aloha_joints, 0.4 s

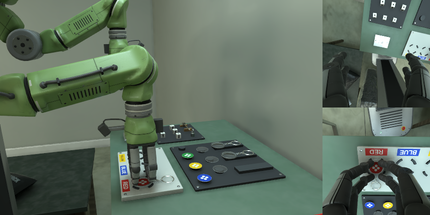R joints 0 -52 46 105 136 125 54, 275 -198 21, 0 0 -100, 14 99 0, 7, tips 18 -12 147, 18 12 146, -18 12 147, -18 -12 146. L joints -10 -67 94 91 105 165 -155, 316 154 192, 0 0 -100, 0 -100 0, 126, tips 18 74 147, 18 -74 147, -18 -74 147, -18 74 147. Torso joints 776. Base. Camera 131 -707 319, 35 90 -25, 93 -37 -3
[-0.181, -1.167, 1.642, 1.589, 1.833, 2.875, -2.699, 1.00, 0.018, 0.074, 0.147, 0.018, -0.074, 0.147, -0.018, -0.074, 0.147, -0.018, 0.074, 0.147, 0.001, -0.901, 0.807, 1.839, 2.377, 2.178, 0.944, 0.06, 0.018, -0.012, 0.147, 0.018, 0.012, 0.146, -0.018, 0.012, 0.147, -0.018, -0.012, 0.146, 0.776, 0.000, 0.000, 0.000]

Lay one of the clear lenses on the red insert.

[-0.181, -1.165, 1.643, 1.585, 1.833, 2.875, -2.699, 1.00, 0.018, 0.074, 0.147, 0.018, -0.074, 0.147, -0.018, -0.074, 0.147, -0.018, 0.074, 0.147, 0.012, -0.858, 0.906, 1.773, 2.296, 2.305, 0.851, 0.26, 0.019, -0.026, 0.147, 0.018, 0.025, 0.147, -0.018, 0.026, 0.147, -0.018, -0.026, 0.146, 0.776, 0.000, 0.000, 0.000]
